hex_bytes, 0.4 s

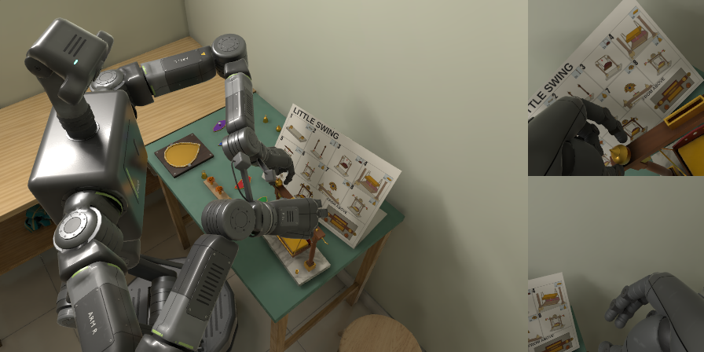R 84 678 462, 22 82 54, 98 -20 -9, 22, tips 15 28 125, 24 65 126, 7 65 125, -10 40 66, -22 39 60. L 41 862 685, 0 100 -1, -84 -1 -54, 7, tips 6 -34 124, 25 -67 125, 7 -44 69, -10 -40 62, -21 -41 56. Base. Camera 1110, 0 77 63, 100 0 0

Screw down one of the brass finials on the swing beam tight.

800800800800800800C5B800800800800800800800800800800800800800800800800800800800800800FFF8447497DB7D58B67E0800800800800800800800800800800800800
